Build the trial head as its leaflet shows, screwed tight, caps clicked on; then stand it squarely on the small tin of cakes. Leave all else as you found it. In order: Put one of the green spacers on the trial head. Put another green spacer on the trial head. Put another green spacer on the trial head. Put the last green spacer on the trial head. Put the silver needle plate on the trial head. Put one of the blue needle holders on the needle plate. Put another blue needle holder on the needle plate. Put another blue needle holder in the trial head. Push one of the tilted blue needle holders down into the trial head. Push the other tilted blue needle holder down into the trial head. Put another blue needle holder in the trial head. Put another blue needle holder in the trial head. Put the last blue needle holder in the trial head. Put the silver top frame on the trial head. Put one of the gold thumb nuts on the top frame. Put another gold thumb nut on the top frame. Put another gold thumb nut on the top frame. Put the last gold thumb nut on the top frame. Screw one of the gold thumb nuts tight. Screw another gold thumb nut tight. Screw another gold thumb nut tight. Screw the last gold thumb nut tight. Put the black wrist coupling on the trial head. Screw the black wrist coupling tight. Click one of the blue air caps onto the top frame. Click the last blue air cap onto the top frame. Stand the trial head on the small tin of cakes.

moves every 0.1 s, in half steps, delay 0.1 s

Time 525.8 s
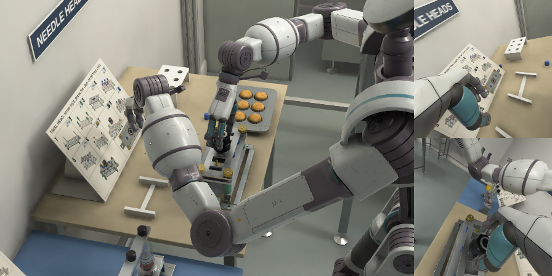C539 R508792608499600501459500409068t521515653i534602655m509603654e601747707 L445787612500600500562500421038t521471653i534413654m509413654e504778496

R497502501499412497500
R496500500501422498500
R498502499501434498500t500501500i500499500m500499500
R501502498501452498500t500505500i500495500m500496500
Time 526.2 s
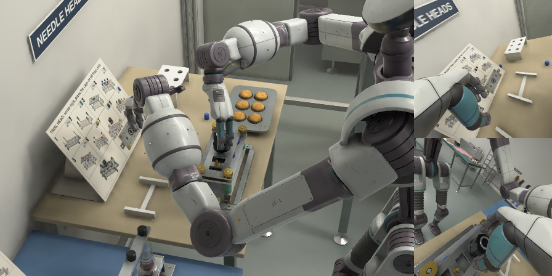C539 R507793608499600499518499402067t521514653i534601655m509602654e588749702 L445787612500600500562500421038t521471653i534413654m509413654e504778496

R501502498501472498500t500508500i500492500m500492500e468496487
R500500500501494498500t500511500i500490500m500490500
R500500500501512498500t500511500i500489500m500489500
R502502501501534498500t500497500i500489500m500489500
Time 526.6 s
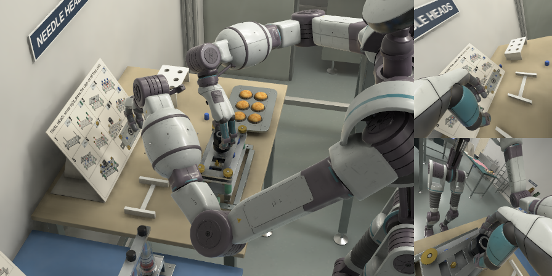C539 R507793608500600499532499405051t521521654i534592655m509592654e582749699 L445787612500600500562500421038t521471653i534413654m509413654e504777496

R503500499500554500500t501502500i500500499m500501500
R502500501500570500500t502509498i499499499m500500499
R501500503499582502500t502518497i499497499m500498498
R502498501497586501500t502517497i499494499m500494498e571484529
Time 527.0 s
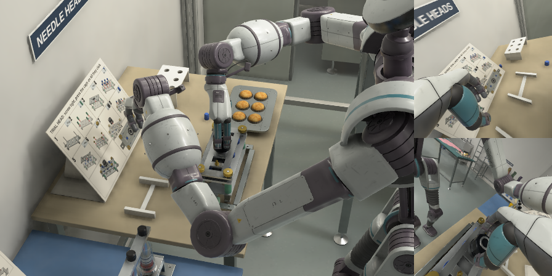C539 R507793608501600501490501401048t521522653i534590654m509591654e590748703 L445787612500600500562500421038t521471653i534413654m509413654e504778496

R503498499496586502500t502517497i499491499m500491498e564494522
R504498498498584503500e557520508
R504496498499580502500
R503496499499580502500i499491498
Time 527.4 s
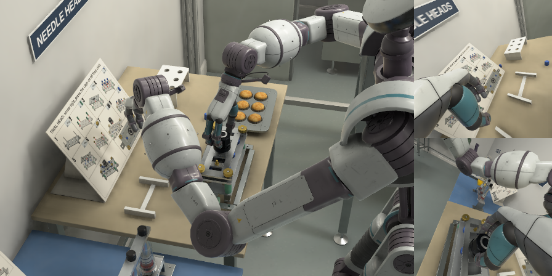C539 R508793608501600500433501426046t520524653i534589655m509591654e603749707 L445787612500600500562500421038t521471653i534413654m509413654e504778496

R503498499499582502500
R504496500499584502500
R504496500501580503500
R503496499502572501500
